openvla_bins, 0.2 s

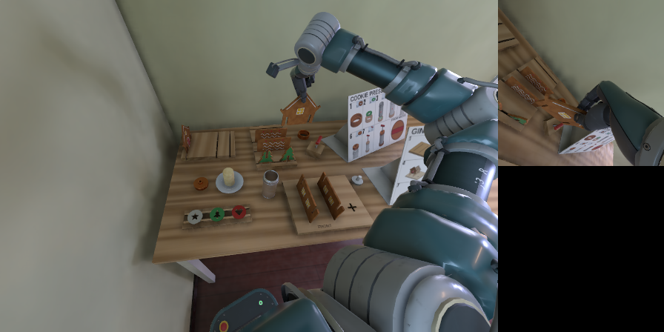R 182 -236 572, 35 55 76, -16 -76 63, 1, tips 14 37 125, 17 53 124, 4 53 125, -10 40 66, -21 39 59. Base. Head -26 49. Camera 598, 0 -65 -76

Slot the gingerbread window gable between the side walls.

128 130 124 129 128 128 0 128 128 128 128 128 128 128 128 128 128 128 128 128 128 128 97 149 118 128 128
